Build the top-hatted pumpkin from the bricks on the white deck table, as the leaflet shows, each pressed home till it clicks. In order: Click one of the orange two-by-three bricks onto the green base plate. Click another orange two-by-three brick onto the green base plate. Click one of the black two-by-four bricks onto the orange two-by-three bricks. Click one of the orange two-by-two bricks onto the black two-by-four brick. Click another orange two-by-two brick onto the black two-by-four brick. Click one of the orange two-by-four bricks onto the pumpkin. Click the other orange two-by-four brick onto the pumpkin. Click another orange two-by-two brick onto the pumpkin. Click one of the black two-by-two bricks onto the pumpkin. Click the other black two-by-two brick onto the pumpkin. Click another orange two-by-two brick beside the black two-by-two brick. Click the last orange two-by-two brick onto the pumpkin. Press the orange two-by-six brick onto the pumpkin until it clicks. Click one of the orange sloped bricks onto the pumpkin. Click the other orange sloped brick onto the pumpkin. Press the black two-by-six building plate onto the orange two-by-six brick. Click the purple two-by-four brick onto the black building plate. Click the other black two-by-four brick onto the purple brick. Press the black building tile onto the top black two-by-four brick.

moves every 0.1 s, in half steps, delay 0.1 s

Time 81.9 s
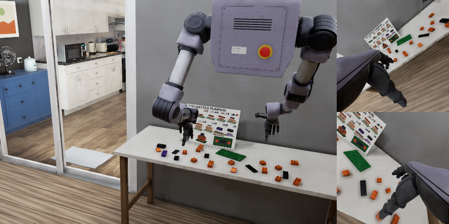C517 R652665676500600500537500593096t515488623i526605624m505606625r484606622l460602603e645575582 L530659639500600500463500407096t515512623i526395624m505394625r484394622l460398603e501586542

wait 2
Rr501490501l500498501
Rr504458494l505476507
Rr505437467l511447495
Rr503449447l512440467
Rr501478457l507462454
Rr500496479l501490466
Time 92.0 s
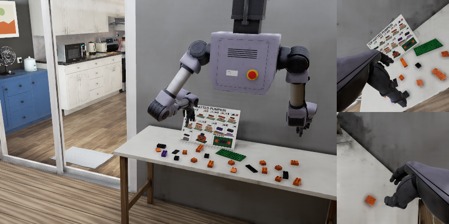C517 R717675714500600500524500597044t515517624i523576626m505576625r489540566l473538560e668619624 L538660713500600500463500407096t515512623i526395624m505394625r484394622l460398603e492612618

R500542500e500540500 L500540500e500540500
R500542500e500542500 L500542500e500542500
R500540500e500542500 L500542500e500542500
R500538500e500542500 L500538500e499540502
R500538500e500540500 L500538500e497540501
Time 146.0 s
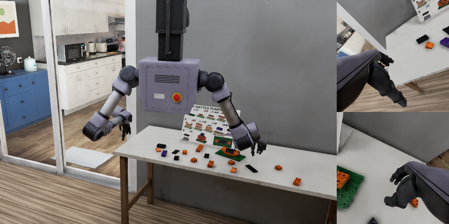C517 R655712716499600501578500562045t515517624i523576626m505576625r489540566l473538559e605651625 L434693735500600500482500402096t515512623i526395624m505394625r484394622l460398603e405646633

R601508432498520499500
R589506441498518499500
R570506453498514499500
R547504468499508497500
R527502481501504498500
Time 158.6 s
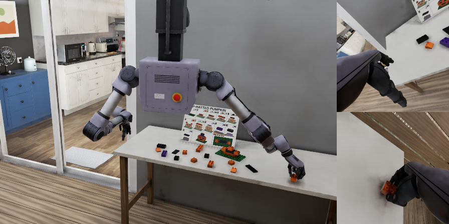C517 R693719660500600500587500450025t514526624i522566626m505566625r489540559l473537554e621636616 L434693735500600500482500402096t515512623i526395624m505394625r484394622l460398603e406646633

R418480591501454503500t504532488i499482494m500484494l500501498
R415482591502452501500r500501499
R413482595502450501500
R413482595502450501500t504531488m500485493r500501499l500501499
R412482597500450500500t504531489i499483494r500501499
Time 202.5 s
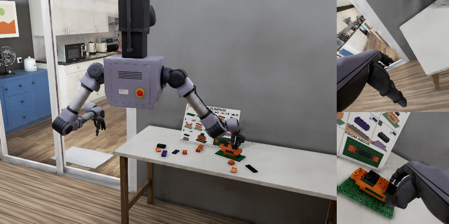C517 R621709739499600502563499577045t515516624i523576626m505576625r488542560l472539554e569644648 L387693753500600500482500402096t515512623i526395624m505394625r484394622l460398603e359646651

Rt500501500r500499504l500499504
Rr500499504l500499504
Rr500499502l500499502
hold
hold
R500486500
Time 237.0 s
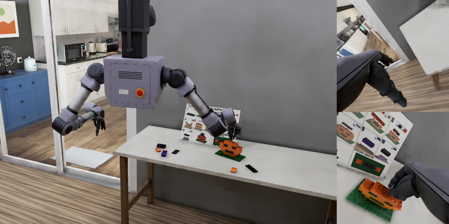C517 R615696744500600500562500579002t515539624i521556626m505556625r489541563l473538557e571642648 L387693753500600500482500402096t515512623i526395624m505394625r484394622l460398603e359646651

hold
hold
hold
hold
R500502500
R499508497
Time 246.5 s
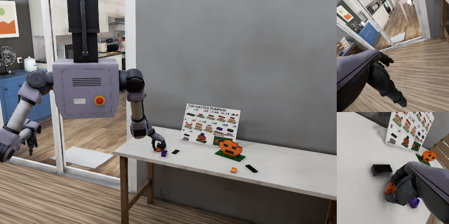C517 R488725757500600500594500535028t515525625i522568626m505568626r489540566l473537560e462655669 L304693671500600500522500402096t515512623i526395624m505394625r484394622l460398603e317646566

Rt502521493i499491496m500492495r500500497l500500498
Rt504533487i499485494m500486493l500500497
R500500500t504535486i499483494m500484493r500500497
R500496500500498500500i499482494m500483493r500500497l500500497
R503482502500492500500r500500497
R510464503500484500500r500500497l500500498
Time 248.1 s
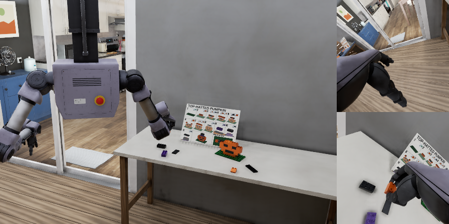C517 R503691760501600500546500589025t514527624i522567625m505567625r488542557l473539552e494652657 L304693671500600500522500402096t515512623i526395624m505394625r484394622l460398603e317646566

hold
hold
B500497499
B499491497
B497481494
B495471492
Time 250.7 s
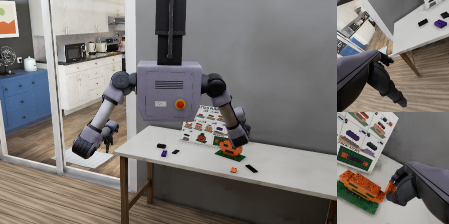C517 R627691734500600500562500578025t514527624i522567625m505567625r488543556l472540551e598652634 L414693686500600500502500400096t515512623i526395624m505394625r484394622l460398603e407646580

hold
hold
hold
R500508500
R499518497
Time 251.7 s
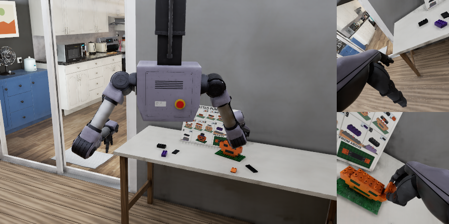C517 R627697734500600500562500578025t515527624i522567625m505568625r488543556l472541551e596653634 L414693686500600500502500400096t515512623i526395624m505394625r484394622l460398603e406646580

hold
hold
hold
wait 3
R501500498499500502500
hold
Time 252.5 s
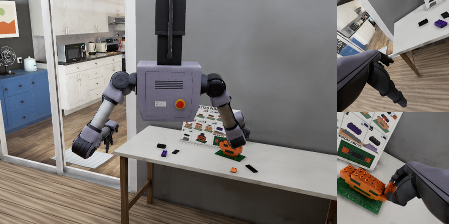C517 R627698734500600500562500578025t515527624i522567625m505568625r488543556l472541551e595653634 L414693686500600500502500400096t515512623i526395624m505394625r484394622l460398603e406646580

hold
hold
R498514499
R498528499502500501500
R496526500
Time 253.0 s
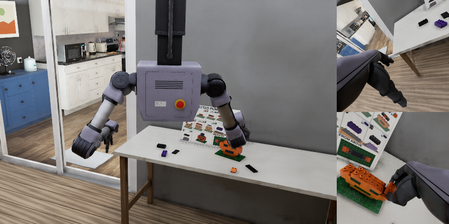C517 R627700733500600499562501578025t515527624i522567625m505568625r488543556l472541551e595653634 L414693686500600500502500400096t515512623i526395624m505394625r484394622l460398603e406646580

R497514501
R499508502
R499506502
R497508501
R498508499
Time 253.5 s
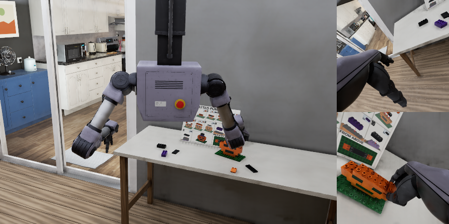C517 R626704734499600500562501578025t515527624i522567625m505568625r488543556l472541551e594654634 L414693686500600500502500400096t515512623i526395624m505394625r484394622l460398603e406646580

R499512497
R499516495497500501500
R498520492
R498520492
hold
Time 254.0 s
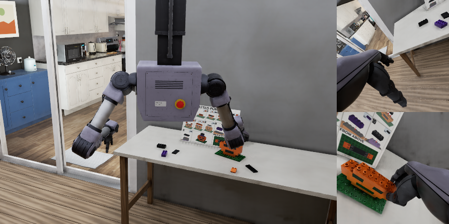C517 R626705734499600500562501579025t515527624i522567625m505567625r488543556l472541551e593654634 L414693686500600500502500400096t515512623i526395624m505394625r484394622l460398603e406646580

R498518492
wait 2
R498510496t503518495i499491498m500492498
R498502499500500500500t500500501i500499500m500499500
R500500500t500499500i500501500m500501500
hold
Rt500500499i500501500m500501500
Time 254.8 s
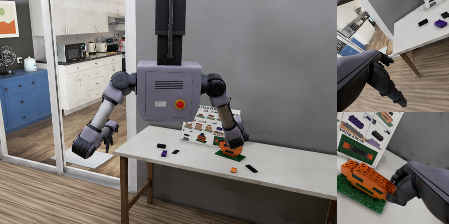C517 R626705734500600500562500579029t515525625i522568625m505568625r488543556l472541551e593654634 L414693686500600500502500400096t515512623i526395624m505394625r484394622l460398603e406646580

Ri500501500m500501500
Rt500496500i500505500m500505500
Rt500491500i501509500m500508500r500498505l500498504
Rt501492500i501507500r500499505l500499504
Rt500496500i500503500m500503500r500499505l500499504
Ri500499500r500499505l500499504
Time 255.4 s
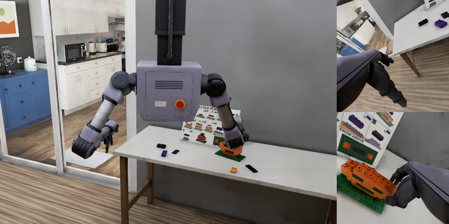C517 R626705734499600500562500579044t515517624i523577625m505576625r488541560l473539554e593654634 L414693686500600500502500400096t515512623i526395624m505394625r484394622l460398603e406646580

Rt500501500i500499500r500499505l500499504
Rl500499503
Rl500499502
hold
hold
R500486500500498500500
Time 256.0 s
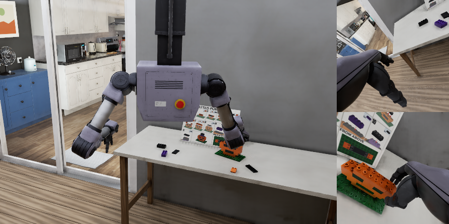C517 R626705734499600500562500579045t515517624i523576625m505577625r489540566l473537559e593654634 L414693686500600500502500400096t515512623i526395624m505394625r484394622l460398603e406646580

R498470499500494500500
R498460492500486500500
R496458484500476500500
R492466467499464502500
R486482454499452502500
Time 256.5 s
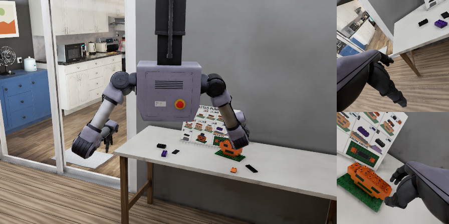C517 R625696731500600500551500586045t515517624i523576625m505577625r489540566l473537560e598653630 L414693686500600500502500400096t515512623i526395624m505394625r484394622l460398603e406646580

R479498441500444500500
R477510433499438502500
R476518427499434502500
R479524427501434503500
R477528426501432503500
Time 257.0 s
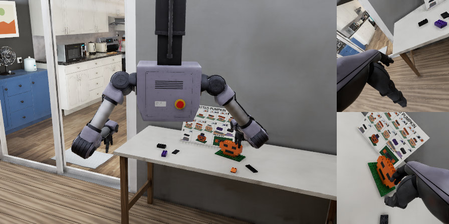C517 R619698714501600499498501600045t515517624i523576625m505577625r489540566l473537560e616641611 L414693686500600500502500400096t515512623i526395624m505394625r484394622l460398603e406645580

R475530425501432503500
R476530427499432502500
R478532431499432502500
R481536435499434502500
R480538439499438502500
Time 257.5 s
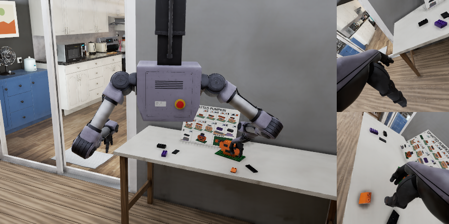C517 R613706695501600500440501580045t515517624i523576625m505577625r489540566l473537560e629626603 L414693686500600500502500400096t515512623i526395624m505394625r484394622l460398603e406646580

R485538451499446502500
R490534466499458502500
R493526480499470502500
R496518491499482502500
R499508497
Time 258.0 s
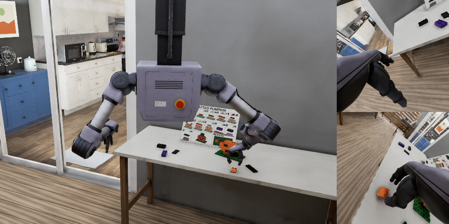C517 R609714685500600500413500550045t515517624i523576625m505577625r489540566l473537560e626629604 L414693686500600500502500400096t515512623i526395624m505394625r484394622l460398603e406646580

hold
hold
hold
R500516500
R501532498
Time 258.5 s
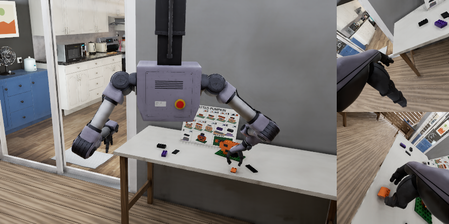C517 R609715685500600500412500548045t515517624i523576625m505577625r489540566l473537560e626630604 L414693686500600500502500400096t515512623i526395624m505394625r484394622l460398603e406646580

R498538499
R500536500t500501500i500498500m500498500
R502530501t500505500i500495500m500495500
R500522500t500508500i499492500m500492500
R500512500t500511500i499490500m500490500
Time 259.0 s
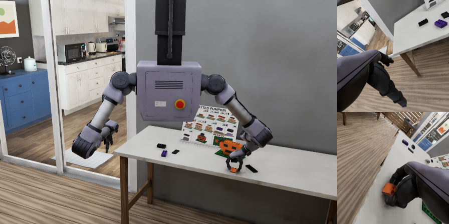C517 R609724685500600500413500548039t515520624i523573625m505573625r489540566l473537560e619638606 L414693686500600500502500400096t515512623i526395624m505394625r484394622l460398603e406646580

Rt500511500i499489500m500489500
Rt500501500i500499500m500499500
Rt501512497i500495498m500495497r500500499l500500499
Rt503526491i499489496m500490495r500500497l500500497
Rt504534486i499483494m500484493
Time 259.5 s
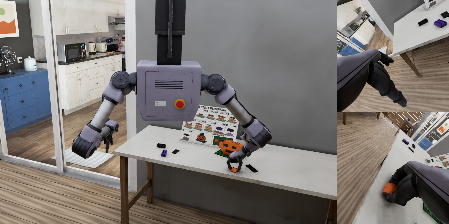C517 R609725685500600500412500548027t515525624i522567625m505568625r489540565l473537559e618639606 L414693686500600500502500400096t515512623i526395624m505394625r484394622l460398603e406646580

Rr500500497l500500497
R500500500t504533487i498481494m500482493r500500497l500500498
R499494502l500500498
R500486504500504500500r500500497l500500498
R500472516501514498500
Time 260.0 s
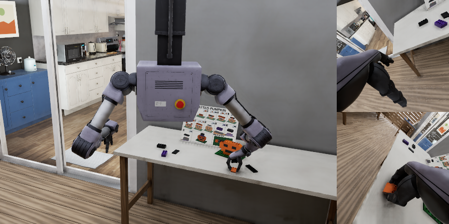C517 R609725685500600499413500549025t515526624i522567625m505567625r489540561l473537555e618639606 L414693686500600500502500400096t515512623i526395624m505394625r484394622l460398603e406646580

R497460533501528498500r500501497l500501498
R493452554500542500500
R491452574500554500500
R488454586500562500500r500501498l500501499
R485456591500566500500
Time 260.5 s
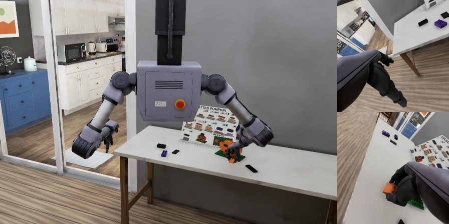C517 R608713699500600499436501577025t515526624i522567625m505567625r488541557l473538553e620637606 L414693686500600500502500400096t515512623i526395624m505394625r484394622l460398603e406646580

R487458592501566498500
R487456595501568498500r500501500l500501499
R487456595501568498500
R487458595501566498500
R486458597501566498500
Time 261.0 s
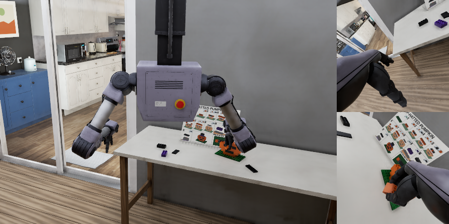C517 R605702723499600499492501600025t515526624i522567625m505567625r488543556l472540551e603651617 L414693686500600500502500400096t515512623i526395624m505394625r484394622l460398603e407646580

R487462595499566497500
R488470591499564497500
R487482583499558497500
R488498567499548497500
R491514550499538497500
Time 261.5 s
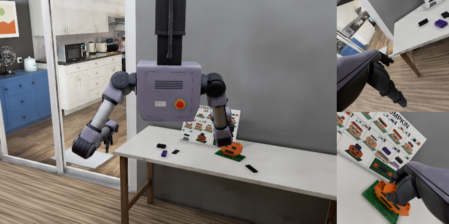C517 R603694747499600499547501588025t515526624i522567625m505567625r488543556l472540551e580656644 L414693686500600500502500400096t515512623i526395624m505394625r484394622l460398603e407646580

R493522531499528497500
R496524514499518497500
R498516503499508497500
R500508500
hold
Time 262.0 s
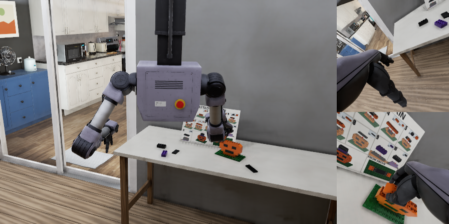C517 R602698753500600499563501578025t515526624i522567625m505567625r488543556l472540551e571654654 L414693686500600500502500400096t515512623i526395624m505394625r484394622l460398603e406646580

hold
hold
hold
hold
R498500499
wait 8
R500514500502500501500
R502526501503498502500
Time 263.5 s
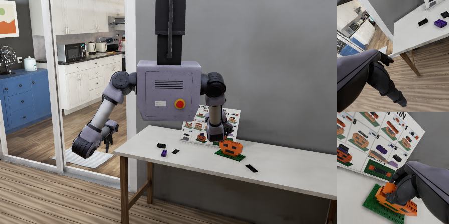C517 R602698753500600499563500578025t515526624i522567625m505567625r488543556l472540551e571654654 L414693686500600500502500400096t515512623i526395624m505394625r484394622l460398603e406646580

R503524499
R503514499
R503508499
R501506498
R501508498
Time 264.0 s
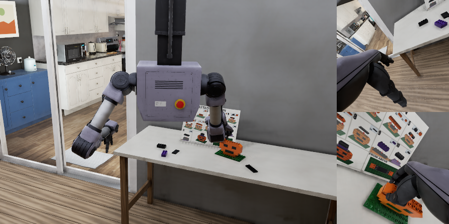C517 R602703753499600500562500578025t515526624i522567625m505567625r488543556l472540551e571654653 L414693686500600500502500400096t515512623i526395624m505394625r484394622l460398603e406646580

R498510499
R499512497
R499516495497500501500
R498522492
R496524491
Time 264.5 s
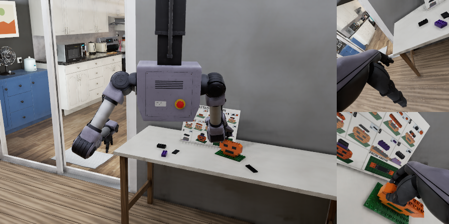C517 R602705753499600500562500578025t515526624i522567625m505567625r488543556l472540551e571654653 L414693686500600500502500400096t515512623i526395624m505394625r484394622l460398603e406646580

hold
hold
R499510495t501518495i499491498m500491497
R500502500t500499500i500499500m500499500
R500502500500500500500i500501500m500501500
hold
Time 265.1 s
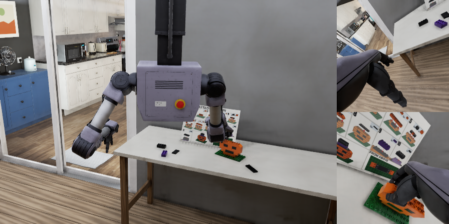C517 R602705753499600500562500578027t515525624i522567625m505567625r488543556l472540551e571654654 L414693686500600500502500400096t515512623i526395624m505394625r484394622l460398603e406646580

Rt500501500i500501500m500501500
Rt500500499i500501500m500501500
R500500500t500496500i500505500m500505500
Rt500492500i501509500m500510500r500498504l500499504
Ri501507500m500507500r500497506
Rt500497500m500503500r500497507l500499505
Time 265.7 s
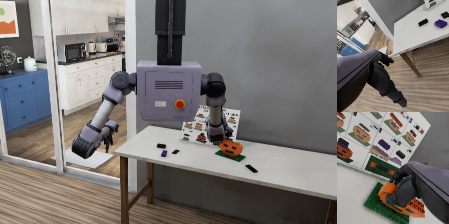C517 R602705753499600500562500578038t515520624i523573626m505573625r488542557l472540552e571654653 L414693686500600500502500400096t515512623i526395624m505394625r484394622l460398603e406646580

Rr500499506l500499504
Rl500499504
hold
Rr500500501
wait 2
R500480500
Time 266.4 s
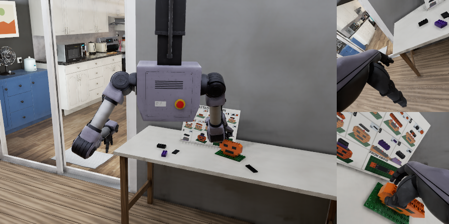C517 R602705753500600500562500578045t515517624i523577625m505576625r489540566l473538559e571654653 L414693686500600500502500400096t515512623i526395624m505394625r484394622l460398603e406646580

R500460500
R500458500
R500466500
R500482500
R500494500
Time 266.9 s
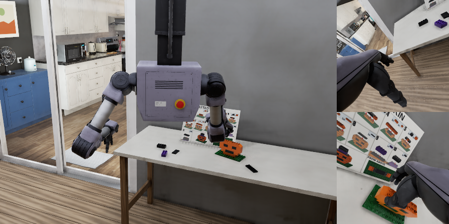C517 R602697753500600501562500578045t515517624i523577625m505576625r489540566l473538559e572654653 L414693686500600500502500400096t515512623i526395624m505394625r484394622l460398603e406646580

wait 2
Rt500499500i500501500m500499500
Rt500493501i501508501m500491497
Rt500483501i502517501m500475479
Rt500476500i502524500m500469459
Rt500478498m500479460
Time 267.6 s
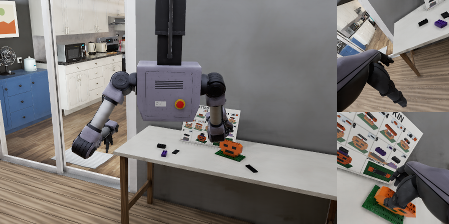C517 R602696753500600500562500578050t515510625i524585627m505564619r489540566l473538559e572654653 L414693686500600500502500400096t515512623i526395624m505394625r484394622l460398603e406646580

Ri501511498m500493472
Rm500498491
Rm500500495
Rm500500497
R504496493500502500500t501503501i500497501
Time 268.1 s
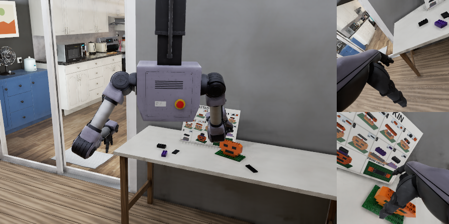C517 R602696753500600500562500578071t515488623i526605625m505543577r489540566l473538559e572654653 L414693686500600500502500400096t515512623i526395624m505394625r484394622l460398603e406646580

R512488484500508500500t500506501i499493501
R525482462500514500500t500509501i499490501
R543480435500522500500t500510500i499490500
R560486408498528499500t500510499i499491498
R572498391498532499500t500511493i499490493
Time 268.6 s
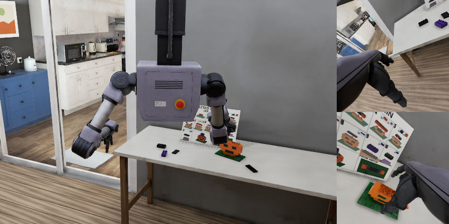C517 R607693745500600501570500572056t515497624i525594626m505543574r489540566l473538559e576656647 L414693686500600500502500400096t515512623i526395624m505394625r484394622l460398603e406646580

R575508386500534500500t500511489i499490489
R578514381499536502500t500511485i499490486
R578520386497536501500t500509491i499492492
R573526394498534499500t500506500i499495499m500500499r500500499
R563540407498530499500t500500499i500500499m500501500r500500501
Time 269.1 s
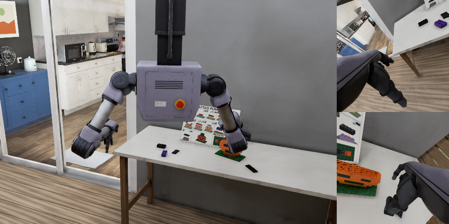C517 R627695714500600500589500546030t515515610i524577611m505543574r489540566l473538559e596655621 L414693686500600500502500400096t515512623i526395624m505394625r484394622l460398603e406645580

R552558421498528499500t500501498i500499498m500500501
R536568444498526499500t501505498i500495498m500500499r500500499l500500499
R523574462500524500500t501515496i499485494m500500497r500500497l500500497
R512562479500518500500t500499500i500500499m500500501r500501500l500500501
R505544491498512499500t499496500i500505501m500500502r500500501
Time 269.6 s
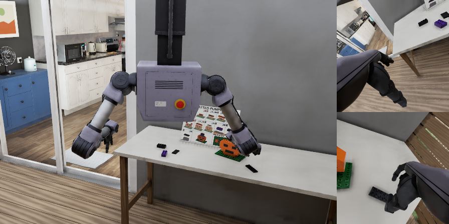C517 R639710695500600500598500522019t516523609i523569609m505544573r489540565l473538558e602651609 L414693686500600500502500400096t515512623i526395624m505394625r484394622l460398603e406646580

R501522498m500500502r500500502
R500508500500502500500t500497500
hold
hold
hold
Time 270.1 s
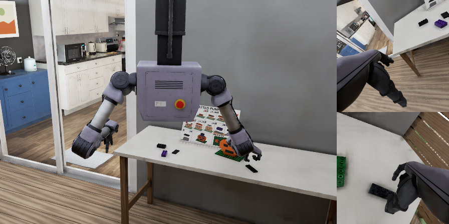C517 R640716694500600499599500516025t515519609i523574610m505544575r489540566l473538560e599653611 L414693686500600500502500400096t515512623i526395624m505394625r484394622l460398603e406646580

hold
R500516500
R500532500
R499540502
R499540502
R500534500
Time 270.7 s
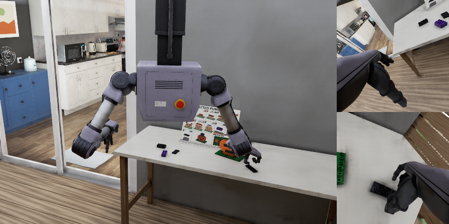C517 R640722694500600499599500516026t516518609i523574610m505544574r489540566l473538560e596655612 L414693686500600500502500400096t515512623i526395624m505394625r484394622l460398603e406646580

R501530498
R500522500
R500516500
R500512500
R500510500t500503500i500498500
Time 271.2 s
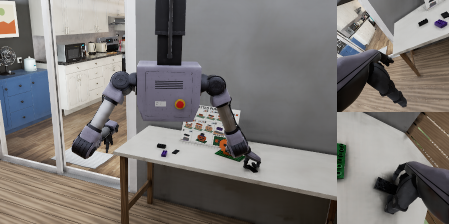C517 R640729694500600499599500516026t516518609i523574610m505544574r489540566l473538560e593656615 L414693686500600500502500400096t515512623i526395624m505394625r484394622l460398603e406646580

Rt500507500i500495500
Rt500510500i499491500
Rt500511500i499490500
hold
Rt501501498i500494497m500500498r500500499l500500499
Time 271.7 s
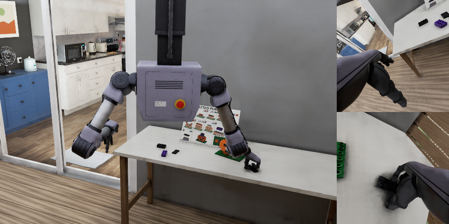C517 R640730694500600500599500516015t515526609i523568610m505544574r489540566l473538560e593656615 L414693686500600500502500400096t515512623i526395624m505394625r484394622l460398603e406646580

Rt502509495i499487493m500500497r500500497l500500497
Rt503516492i499482489m500500497
Rm500500497r500500497
Rt503520492i499480490m500500497r500500497l500500498
Rm500500497l500500498
